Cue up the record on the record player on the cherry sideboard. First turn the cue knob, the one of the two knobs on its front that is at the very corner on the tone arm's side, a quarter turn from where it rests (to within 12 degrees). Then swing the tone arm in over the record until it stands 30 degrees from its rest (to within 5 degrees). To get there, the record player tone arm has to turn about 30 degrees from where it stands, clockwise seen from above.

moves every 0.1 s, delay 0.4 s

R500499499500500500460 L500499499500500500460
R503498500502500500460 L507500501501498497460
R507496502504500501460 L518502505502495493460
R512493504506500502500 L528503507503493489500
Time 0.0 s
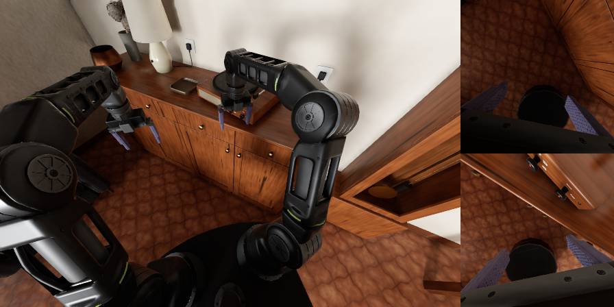C554 R503630383500600500596500529110e543556308 L408630354500600500596500529110e428554272

R517491506509500503500 L534504510504492486460
R518491507510501503460 L536503511504491484460
R518491508510501503460 L537503511504491484460
R518491509510500503460 L537503512505491484463
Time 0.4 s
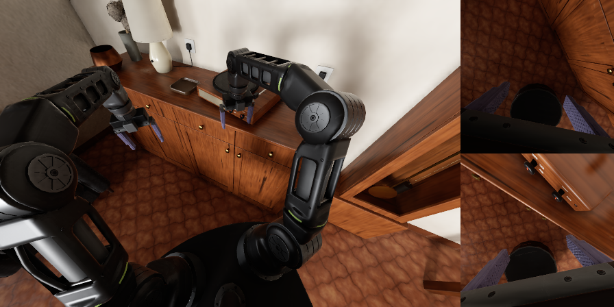C554 R506628385499600505596500529100e546554306 L416631357510599503593490535095e427554272

R518491509509500503460 L537503513505491484500
R517491509509501502460 L537503512505490484500
R517491510510501502460 L536503512504490484500
R517491510510500503460 L535502513504491484500
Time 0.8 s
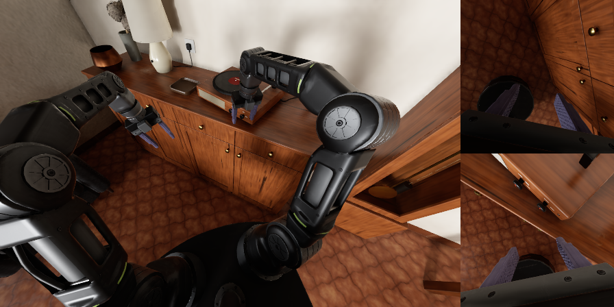C554 R513625388494598519596500529069e551552299 L430632362529595510584470545064e426554272

R517492510510500503463 L536502513505491484500
R517493511510501503500 L535502513505490484500
R516492512510501503500 L535501514505491484500
R516493513510500502500 L535501514505491484500
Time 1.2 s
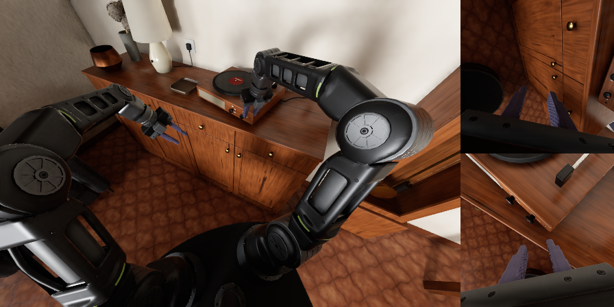C554 R522621394490593534596500528028e558550291 L448634369551583523564446554040e425554272

R516494515510500502500 L535501514505490484500
R515495515510500503500 L534501514505490484500
R513496516510501503500 L533501515505491484500e498507510
R511498517510501503500 L532501515505491484500e498508513
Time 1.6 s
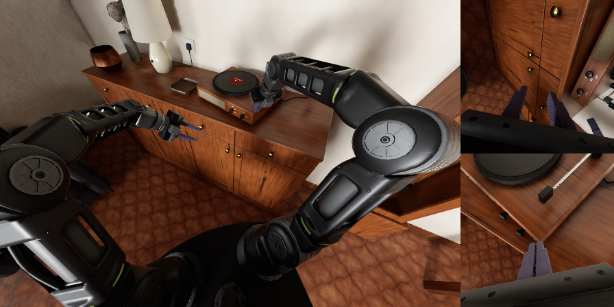C554 R529618400487587548596500527000e561549286 L464635375565567536541429558040e423555273

R510499518510500503500 L532502515505490484500e496510515
R508501519510500503500 L531501516505490484500
R506502519510500503500 L531501516504490484500
R503502518509500502500 L530501517504490484500
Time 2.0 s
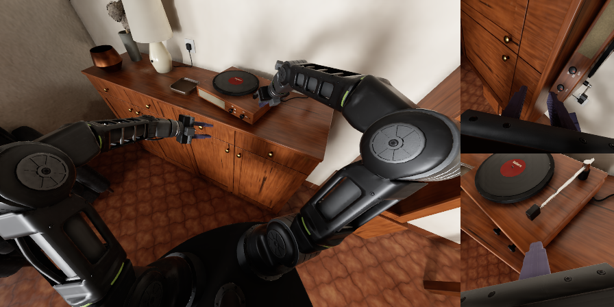C554 R535617407483578561596500526000e562549284 L479636382572548550514419557040e422558277

R502502514507501502500 L529501517505490484500
R501502508505501501500 L528501518505490484500
L528500520505490485500
L524500519505491486500
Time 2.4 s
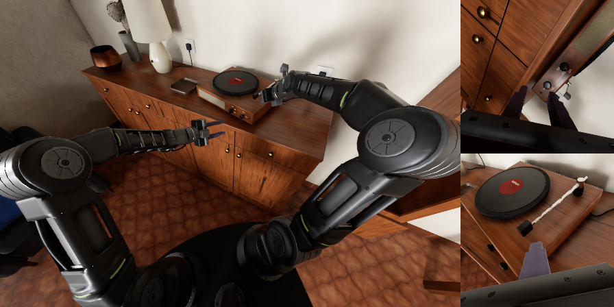C554 R538618415480569570596500527000e563550286 L491637389573529561489416553040e421563283

L517500516504493488500
L510499510502495493500
L503499504501497497500
hold
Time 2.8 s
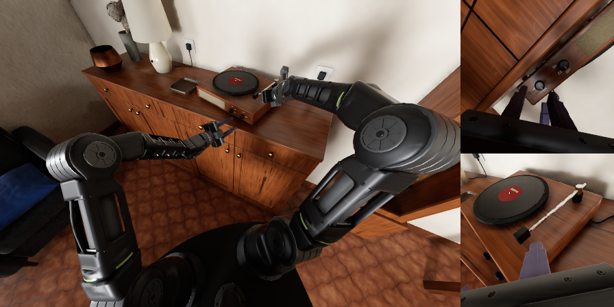C554 R538619419480564574597500526000e562550288 L504638399567506574460419543040e427574297

hold
hold
hold
L500499498
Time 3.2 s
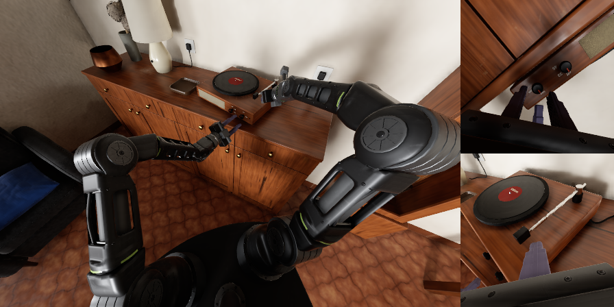C554 R538619419480564574597500526000e562550287 L507638402564500577453421540040e429578300

R499498498 L499499497
hold
R499498498
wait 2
L504499505
L509499512
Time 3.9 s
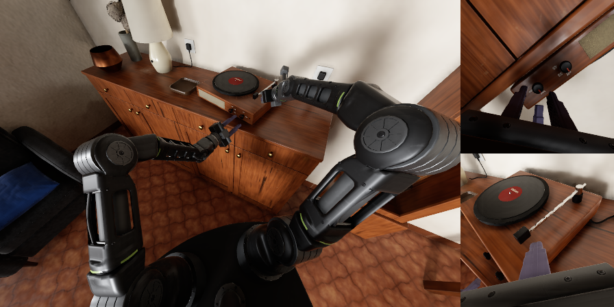C554 R538619418480564574597500526000e562550287 L507638401564500577453421540040e429578300

L513499515
L513498515
L510498512
L506499508
L503499503
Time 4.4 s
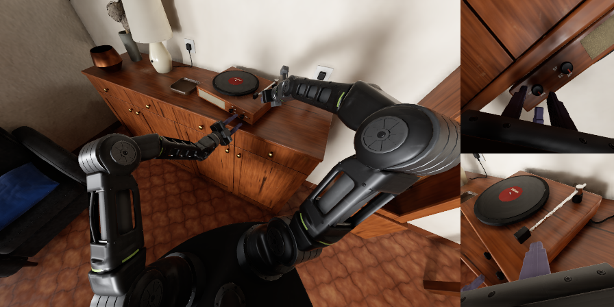C554 R538619418480564574597500526000e562550287 L510638405564500577453421540040e432580302

hold
hold
hold
L499499499500500500480
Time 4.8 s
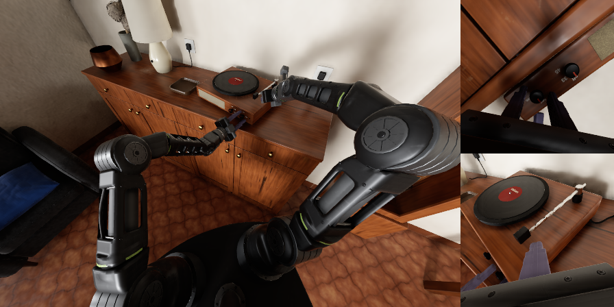C554 R538619418480564574597500526000e562550287 L514638410564500577453421540040e434583304

hold
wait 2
L500498498
hold
hold
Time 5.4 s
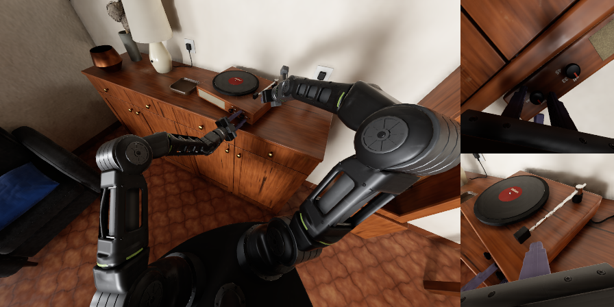C554 R538619418480564574597500526000e562550287 L514638411564500577453421540038e434583304

L500498498501501500493
L500498498504501504504
L500498498510500512500
L500498498519500522500
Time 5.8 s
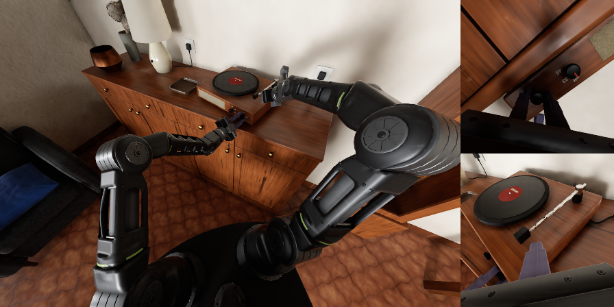C554 R538619418480564574597500526000e562550287 L514638411564501577453421540026e434583304

L500498498527500532500
L500499498532500538500
L500499498534500540500
L500499498533501540500
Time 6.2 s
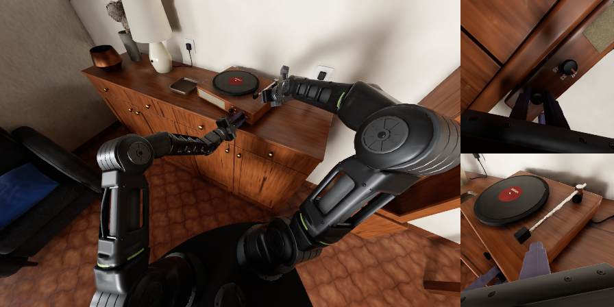C554 R538619418480564574597500526000e562550287 L514638411564500577469409526026e437582303

L500500498532501539500
L500500498528500534500
L499500499521500525500
L499500499512500515500
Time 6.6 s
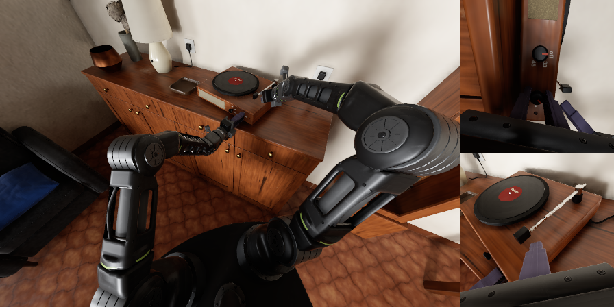C554 R538619418480564574597500526000e562550287 L514637411564500577527406477026e447579302

L499500499505500506500
hold
hold
L499500499500500500514
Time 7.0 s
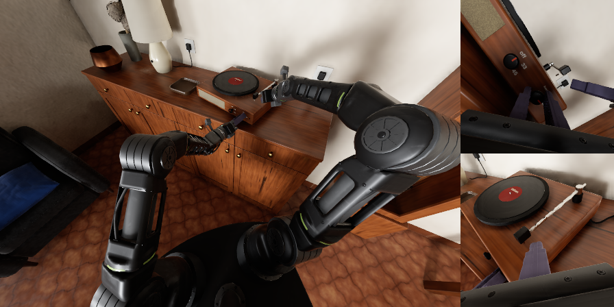C554 R538619418480564574597500526000e562550287 L514637411564500576557434452026e452578301

hold
hold
hold
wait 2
R499499498 L499499498
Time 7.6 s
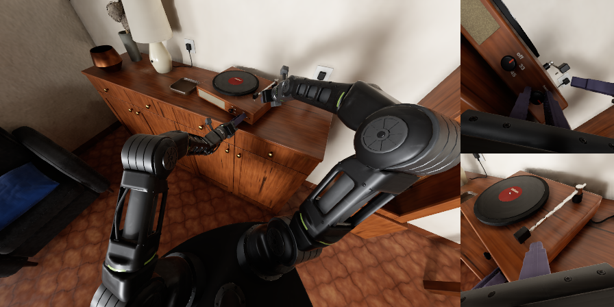C554 R538619418480564574597500526000e562550287 L514638411564500576559436450032e453578301

L496499494
L492498490
L487497484
L482497478
L480495476500500500500
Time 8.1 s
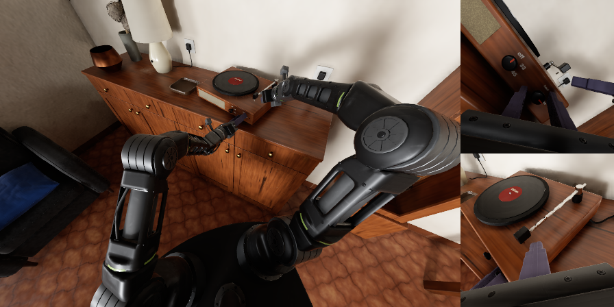C554 R538619418480564574597500526000e562550287 L514638411565500576559436450040e453578301

L481494477
L484493481
L487494485
L493496491
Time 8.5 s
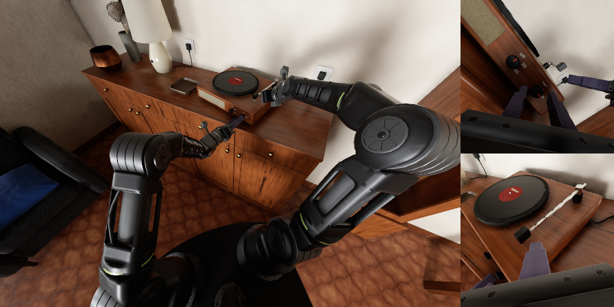C554 R538619418480564574597500526000e562550287 L507637403564500577559436451040e449571297

hold
hold
R494499504
R489499508
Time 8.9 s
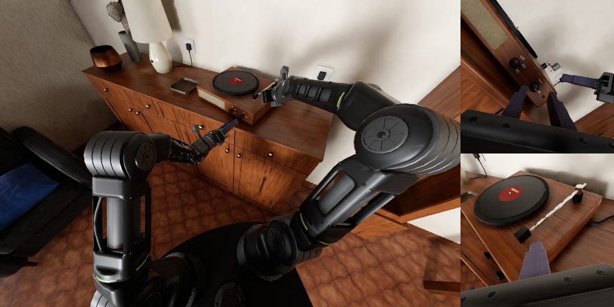C554 R538619418480564574597500526000e562550287 L501635396564500577559436451040e445567293

R487499508 L499499499
R488499508
R486499509
R483499512
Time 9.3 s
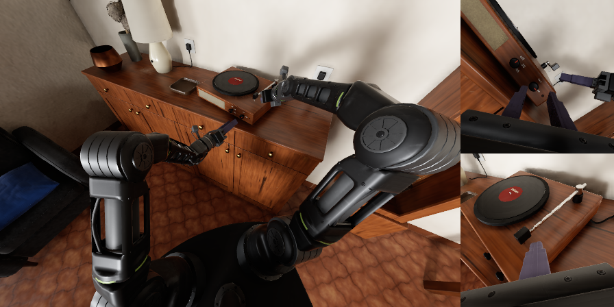C554 R536619420480564574597500526000e561551290 L501635395564500577559436450040e445567293

R480498516
R479498519
R479499521
R481499522
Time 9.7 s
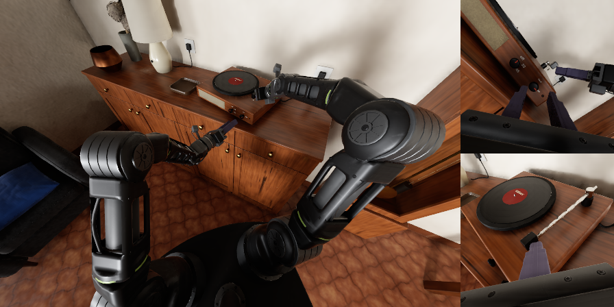C554 R531619425480565574597500526000e558552295 L501635395564500577559436450040e445567293

R484498520
R487498518
R491498514
R494499509
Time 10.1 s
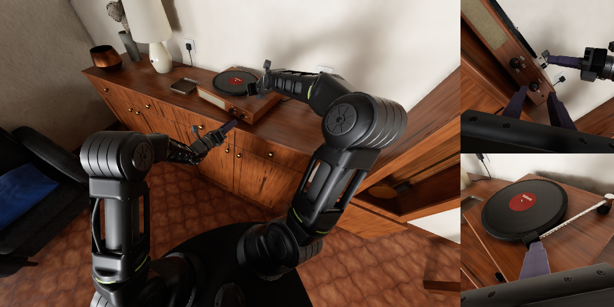C554 R522619434480565574597500526000e552555304 L501635395564500577559436450040e445567293

R497499504
hold
hold
R499499498
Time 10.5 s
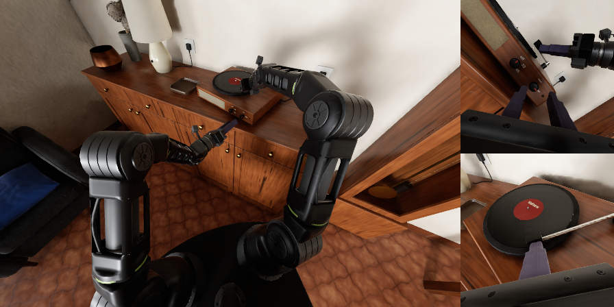C554 R517619442480565574597500526000e549558310 L501635395564500577559436450040e445567293

R500498497500500500540
R503495489500500500540
R506490480500500500540
R509481470500500500540
R511475462500500500540
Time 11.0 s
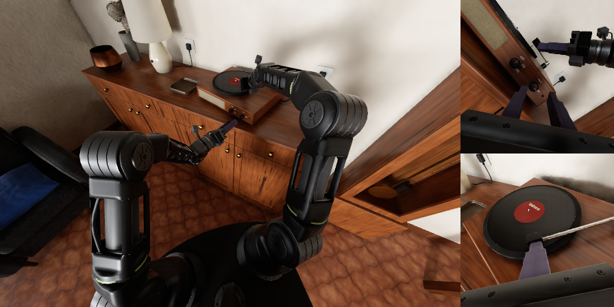C554 R516619443480564574597500526000e548558311 L501635395564500577559436450040e445567293

R511471460500500500534
R510471463
R507474469
R505479477
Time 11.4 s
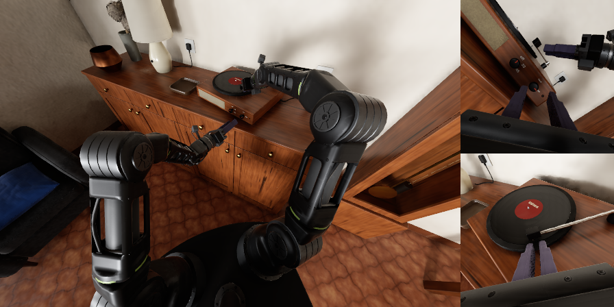C554 R519615435480564574597500526016e552554303 L501635395564500576559436450040e445567293

R503488487
hold
hold
hold
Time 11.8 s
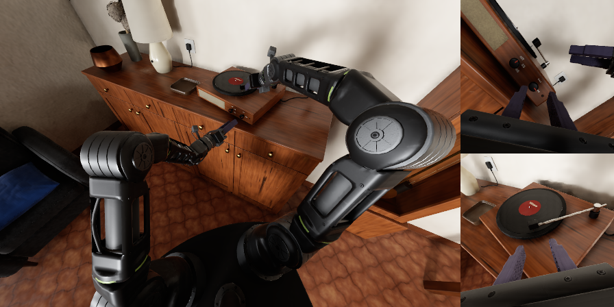C554 R524602418480564574597500526050e561549285 L501635395564500576559436450040e445567293

R499498498
hold
hold
hold
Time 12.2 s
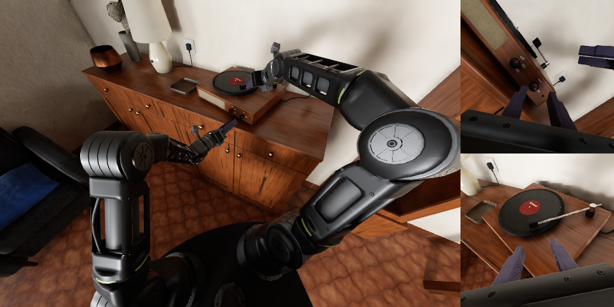C554 R525600416480564574597500526050e561549284 L501635395564500577559436450040e445567293

hold
hold
hold
hold
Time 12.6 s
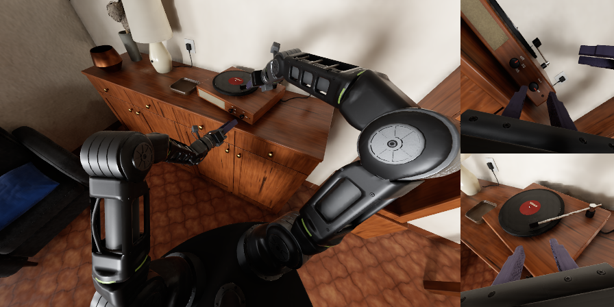C554 R525600416480564574597500526050e561549284 L501635395564500577559436450040e445567293

hold
hold
hold
hold
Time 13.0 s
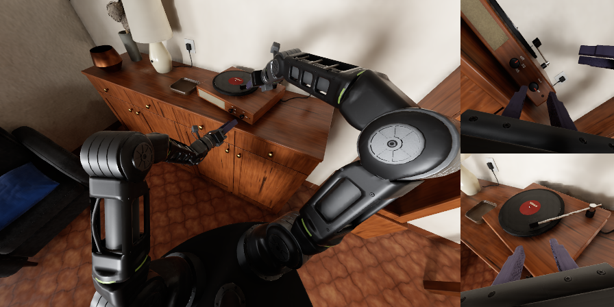C554 R525600416480564574597500526050e561549284 L501635395564500577559436450040e445567293

hold
hold
hold
hold
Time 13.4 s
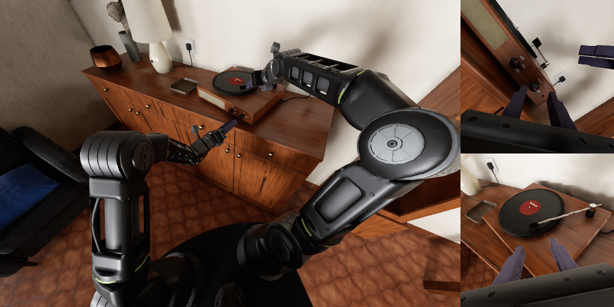C554 R525600416480564574597500526050e561549284 L501635395564500577559436450040e445567293

done
